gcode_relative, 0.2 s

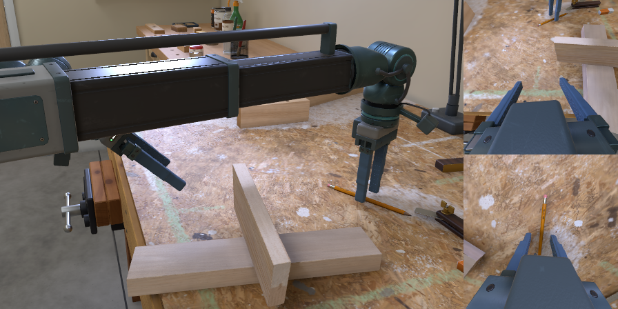R 685 -606 903, 1 3 -100, 96 -29 0, 40. L 466 -318 973, 54 -45 -71, -65 -76 -1, 80. Camera -120 -729 1304, 82 41 -39, 45 -89 0

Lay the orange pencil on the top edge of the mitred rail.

T1 G91 G1 X0.4 Y-0.9 Z0.2 A-1.3 B0.0 C-0.1 S40.3
T2 G91 G1 X0.0 Y0.1 Z0.0
